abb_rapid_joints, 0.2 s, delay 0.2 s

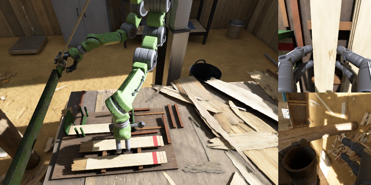R joints -29 -16 44 74 134 58 20, 611 -15 818, 87 4 -50, -50 -2 -87, 73, tips 18 -45 147, 18 44 146, -18 44 146, -18 -45 147. L joints 55 12 52 34 138 122 -19, 363 604 761, 0 0 -100, 22 98 0, 47, tips 18 32 147, 18 -32 147, -18 -32 147, -18 32 147. Torso joints 618. Base. Camera 413 994 1438, -21 -69 -69, -95 30 0
T_ROB_R: MoveAbsJ [-29.3,-16.1,43.9,74.0,133.7,57.8,20.1], vmax, fine, tool0;
T_ROB_R: g_MoveTo 72.8;
T_ROB_R: Set_thumb [18.4,-44.6,146.9];
T_ROB_R: Set_index [18.4,44.2,146.5];
T_ROB_R: Set_middle [-18.4,44.2,146.5];
T_ROB_R: Set_ring [-18.4,-44.6,146.9];
T_ROB_L: MoveAbsJ [54.7,11.7,52.0,34.0,137.8,121.7,-19.5], vmax, fine, tool0;
T_ROB_L: g_MoveTo 47.5;
T_ROB_L: Set_thumb [18.4,31.7,146.5];
T_ROB_L: Set_index [18.4,-31.8,146.6];
T_ROB_L: Set_middle [-18.4,-31.5,146.6];
T_ROB_L: Set_ring [-18.4,31.9,146.7];
Set_torso [618.0];
Set_base [0.0,0.0,0.0];

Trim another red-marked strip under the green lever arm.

T_ROB_R: MoveAbsJ [-29.4,-15.9,43.4,73.6,133.1,57.3,20.8], vmax, fine, tool0;
T_ROB_R: g_MoveTo 71.6;
T_ROB_R: Set_thumb [18.4,-42.8,146.0];
T_ROB_R: Set_index [18.4,44.5,146.5];
T_ROB_R: Set_middle [-18.4,44.5,146.5];
T_ROB_R: Set_ring [-18.4,-41.7,147.0];
T_ROB_L: MoveAbsJ [54.3,10.4,57.6,33.6,134.0,128.0,-22.9], vmax, fine, tool0;
T_ROB_L: g_MoveTo 30.9;
T_ROB_L: Set_thumb [18.4,25.2,145.4];
T_ROB_L: Set_index [18.4,-22.3,144.6];
T_ROB_L: Set_middle [-18.4,-22.0,144.5];
T_ROB_L: Set_ring [-18.4,22.3,144.7];
Set_base [-0.1,-0.1,0.0];
